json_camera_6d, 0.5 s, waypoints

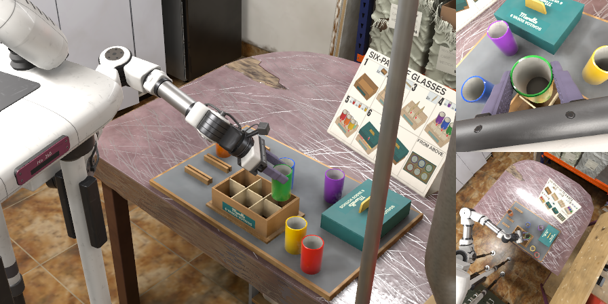R 139 52 1701, 78 51 36, 2 57 -82, 51. Base. Camera 1175, -1 -82 -57
{"arm": {"position": [0.139, 0.052, 1.701], "rotation": [0.626, -0.648, -0.433, 0.016, 0.566, -0.824], "gripper": 0.051}, "base": [0.000, 0.000, 0.000]}

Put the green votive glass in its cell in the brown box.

{"arm": {"position": [0.139, 0.098, 1.733], "rotation": [0.626, -0.646, -0.437, 0.008, 0.565, -0.825], "gripper": 0.046}, "base": [0.000, 0.000, 0.000]}
